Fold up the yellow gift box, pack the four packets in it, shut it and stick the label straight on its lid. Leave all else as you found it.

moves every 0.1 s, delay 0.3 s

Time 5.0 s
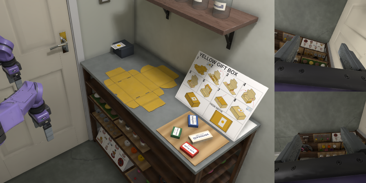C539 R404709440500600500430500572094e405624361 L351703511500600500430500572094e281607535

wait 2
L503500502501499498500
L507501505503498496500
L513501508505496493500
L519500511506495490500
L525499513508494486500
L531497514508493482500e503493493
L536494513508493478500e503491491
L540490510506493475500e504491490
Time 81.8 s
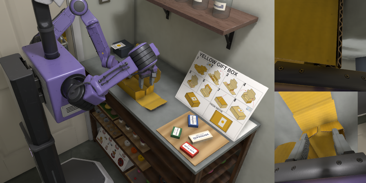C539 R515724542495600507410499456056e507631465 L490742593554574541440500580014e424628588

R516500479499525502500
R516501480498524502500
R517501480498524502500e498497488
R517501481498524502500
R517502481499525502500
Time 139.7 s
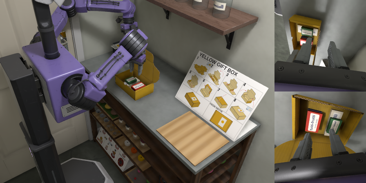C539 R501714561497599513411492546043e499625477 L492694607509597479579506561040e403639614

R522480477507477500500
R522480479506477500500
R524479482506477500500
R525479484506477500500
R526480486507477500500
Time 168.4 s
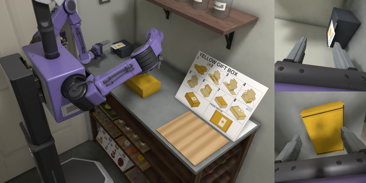C539 R520710561494599508419500442094e509639476 L453720650563500578500600500063e400639615

L515506518499500500495
L512502515
L508501509499500500495
hold
L501500501500500500495
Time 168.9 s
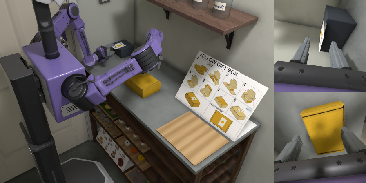C539 R520710561494599508419500442094e509639475 L459728658563500578500600500048e403647618

hold
L500500500500500500495
hold
L500500500500500500495
hold
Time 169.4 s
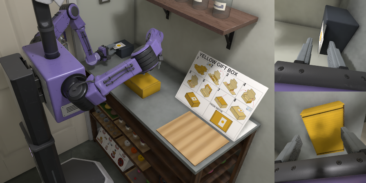C539 R520710561494599508419500442094e509639475 L461728660563500578500600500038e403647618

L500499500500500500495
hold
L500499500500500500495
hold
L500500500500500500495
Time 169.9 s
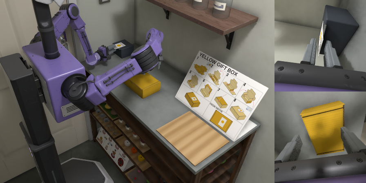C539 R520710561494599508419500442094e509639475 L461728660563500578500600500023e403647618

hold
L500500500500500500497
hold
L500500500500500500497
hold
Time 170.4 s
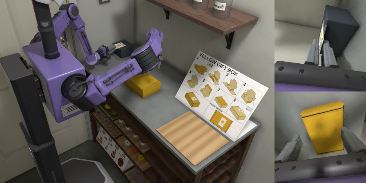C539 R520710561494599508419500442094e509639475 L461728661563500578500600500013e403647618

L500500500500500500497
hold
hold
L499499499
L496497496
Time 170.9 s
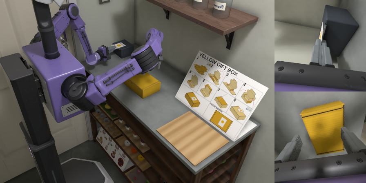C539 R520710561494599508419500442094e509639475 L461728661563500578500600499000e403647618

L492493492
L491485485
L492478479
L497474472
L502474465
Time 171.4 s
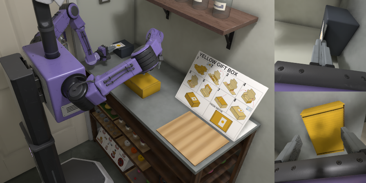C539 R520710561494599508419500442094e509639475 L460727660563500578500600500000e402646618

L511480455500500501500
L519488447
L525494441499500502500
L527499439499500502500
L528500437498500503500
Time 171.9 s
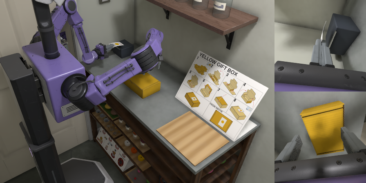C539 R520710561494599508419500442094e509639476 L460718648563501578500600499000e401637614

L528501437
L528500436498500502500
L528501437498500502500
L528500437498499502500
L528501437498499502500
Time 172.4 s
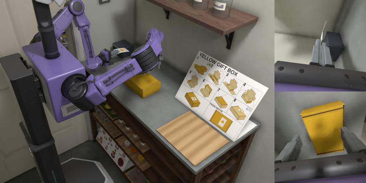C539 R520710561494599508419500442094e509639476 L470717623563504578497600498000e415637606

L529501437498500502500
L530502437498500503500
L533504439
L535506440498500502500
L537508442498500502500
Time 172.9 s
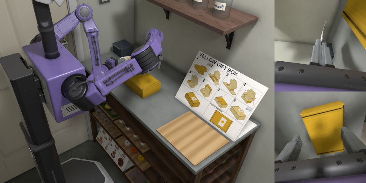C539 R520710561494599508419500442094e509639476 L482717597562508578494600495000e429641593

L538509446498500502500
L534510454498500502500
L528509464
L518506478
L509502489500501501500
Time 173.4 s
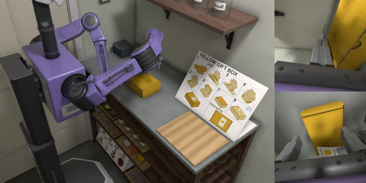C539 R520710561494599508419500442094e509639476 L496719573561511578491599493000e441648578

hold
hold
hold
hold
R497510508499499499460 L500502501
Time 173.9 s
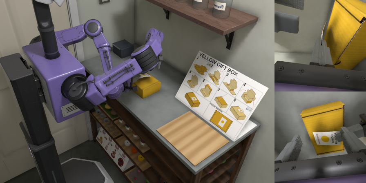C539 R520710561494599508419500442094e509639475 L504722564561513578489599492000e444653571

R495520518498498499460 L500505501
R491532528497497498460 L500507501
R491538533497497497460 L500508501
R491536529497498497460 L500507500
R493531521498499497479 L500507499
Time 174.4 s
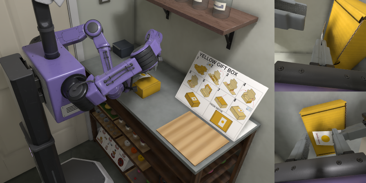C539 R520714564494600507420500441054e509640478 L504722564561513578489599492000e444653571

R495524512498499497500 L500507499
R497521506498499497500e497514513 L500507499
R498518504497500498500 L500506500
R498516502498500498500 L500505500500500500510
R499510502
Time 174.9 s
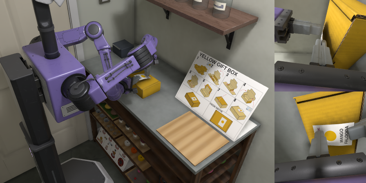C539 R517727573498600502421500439000e505647492 L504726564561513578489599492000e445655571

L499502500
hold
L499501500
L497500496
R499505500499500501500 L493499491
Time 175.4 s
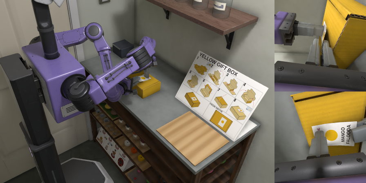C539 R516731574501600501421501439000e504650495 L504727564561513578489599492010e445657570

L490498487
R499504500 L488496487
R498499500 L489487495
R497493499 L489478507500500500540
R495490497 L488475522500503500540
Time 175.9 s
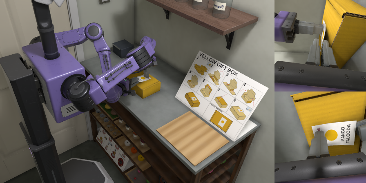C539 R516731574500600500421500439000e504650495 L501727561561513578489599492010e445656569

R492489494500500500522 L486475534500507500540e480473540
R487492490 L483478544500511500540e472474552
R483497487 L481481552500513500526
R484501488 L479484556500514500500
R487504490 L479484557500515500500
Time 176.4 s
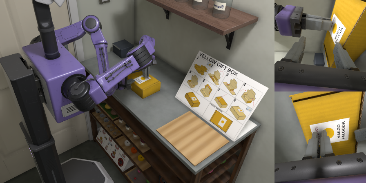C539 R514728573500600500421500438022e504648494 L496718567565513575488599492082e442648574

R492508494 L479484555500515500500
R496511496 L480485551500514500500
R498512498 L483489540500511500500
R499511499 L488493528499508500500
R500507500 L493496515
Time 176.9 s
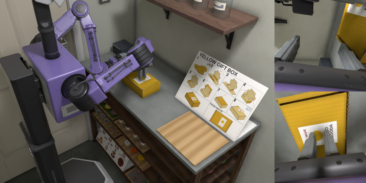C539 R509729569500600500421500438022e505644491 L489711589579513560487599495093e423638598

R500505499 L498498507500502500500
R498499498 L500500503
R496493497
R492494494
R490497492
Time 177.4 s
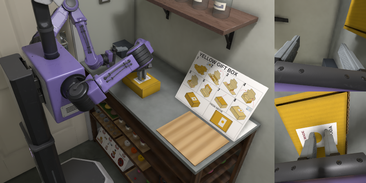C539 R509731569501600501421501439022e505645491 L484709598584514553487599496093e407634609

R491505493
R495510496e503504498
R498510499
R500504500
R500493500
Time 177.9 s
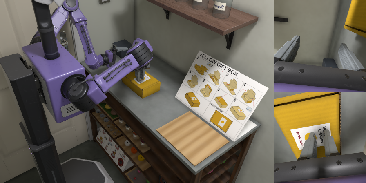C539 R506730566500600500421500438022e505643489 L484709599584513553487599496093e407634609

R501481499500500501540
R505469496501500501540
R511464490502500502540
R521466481504500503533
R530470473506500505500e516494457
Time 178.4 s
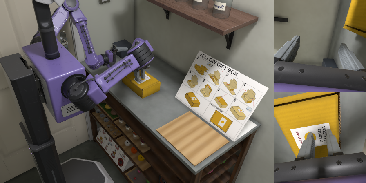C539 R506728566500600500421500438045e505643489 L485709599584514553487599496093e407634608

R538472468507500506500e519500449
R540474466508500507500
R536477469507500506500
R528482475505500505500
R517488485503500503500
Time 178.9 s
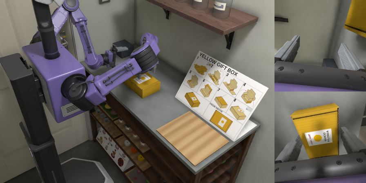C539 R516715557494600507421500439094e509638475 L485709599584514553487599496093e407634609

hold
R503498498
hold
hold
hold
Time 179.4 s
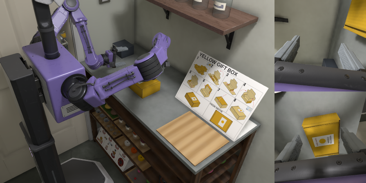C539 R525709550489598514421500439094e512639462 L485709599584514553487599496093e407634608

hold
hold
hold
hold
hold
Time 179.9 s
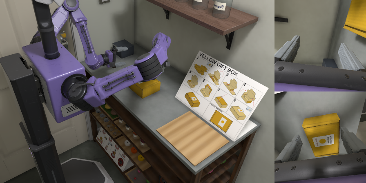C539 R526709549489598514421500439094e513639462 L485709599584514553487599496093e407634608

hold
hold
hold
hold
hold
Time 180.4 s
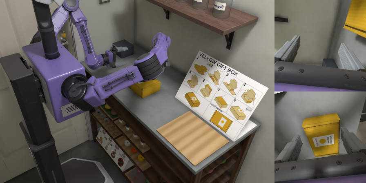C539 R526709549489598514421500439094e512639462 L485709599584514553487599496093e407634608

done
